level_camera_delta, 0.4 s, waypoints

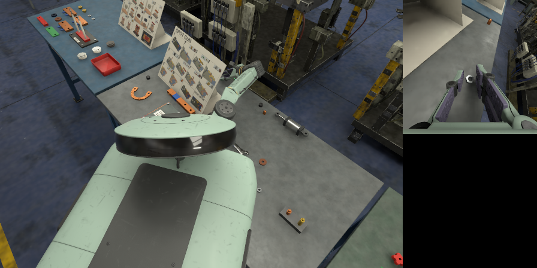R 132 981 1197, -59 61 52, 45 -29 85, 25. Base. Camera 1005, 0 79 62, 100 0 0

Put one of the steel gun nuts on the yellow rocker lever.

R500500500500500500488 B500500500
